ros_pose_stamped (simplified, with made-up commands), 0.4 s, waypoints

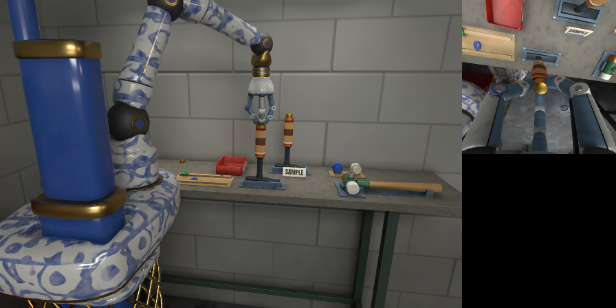R 366 -331 245, 0 -1 -100, -36 -93 1, 19, tips 0 -16 146, 18 10 146, -13 9 145. Base. Camera -684 -406 431, 95 16 -28, 17 -99 -1
pose: {position: {x: 0.3663, y: -0.3311, z: 0.2448}, orientation: {x: 0.983, y: -0.185, z: 0.003, w: 0.003}}
gripper: {position: 0.0188}
thumb: {thumb_x: 0.0000, thumb_y: -0.0163, thumb_z: 0.1456}
index: {index_x: 0.0178, index_y: 0.0096, index_z: 0.1456}
middle: {middle_x: -0.0125, middle_y: 0.0095, middle_z: 0.1452}
base: {forward: 0.0000, left: 0.0000, turn_left: 0.000}

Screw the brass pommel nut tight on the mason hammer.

pose: {position: {x: 0.3663, y: -0.3318, z: 0.2449}, orientation: {x: 0.962, y: -0.273, z: 0.003, w: 0.007}}
gripper: {position: 0.0207}
thumb: {thumb_x: 0.0000, thumb_y: 0.0117, thumb_z: 0.1277}
index: {index_x: -0.0189, index_y: -0.0100, index_z: 0.1166}
middle: {middle_x: 0.0188, middle_y: -0.0110, middle_z: 0.1182}
base: {forward: -0.0001, left: 0.0001, turn_left: 0.000}
